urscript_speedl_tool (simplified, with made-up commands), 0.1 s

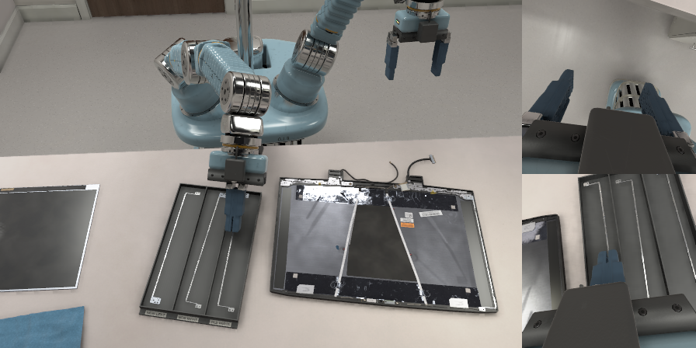R -57 687 443, -10 68 -72, -99 0 14, 1. L 314 640 795, 3 97 -25, -99 0 -11, 90. Camera 716, -1 78 63, 100 1 0

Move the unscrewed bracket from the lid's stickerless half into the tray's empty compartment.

right: speedl(in_tool([-0.003, -0.002, 0.008, 0.00, 0.00, 0.00]), a=5)
right: rq_move(248)
left: speedl(in_tool([0.000, 0.000, 0.000, 0.00, 0.00, 0.00]), a=5)
left: rq_move(11)
